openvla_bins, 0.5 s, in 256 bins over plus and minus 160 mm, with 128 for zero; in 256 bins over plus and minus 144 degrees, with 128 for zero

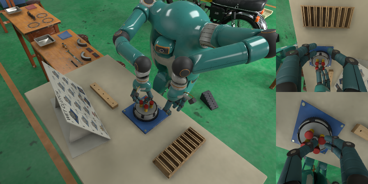R 17 44 980, -2 68 73, -95 -24 21, 16, tips 0 -19 144, 12 14 146, -12 14 146. L 151 76 819, 0 69 72, -76 47 -45, 27, tips 0 23 145, 12 -22 146, -12 -22 146. Base. Camera 848, 1 -69 -72

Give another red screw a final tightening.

135 127 116 129 99 97 39 128 127 129 128 132 129 128 131 128 128 128 128 128 128 128 56 128 128 128 128 128 128 128 128 128 128 128 128
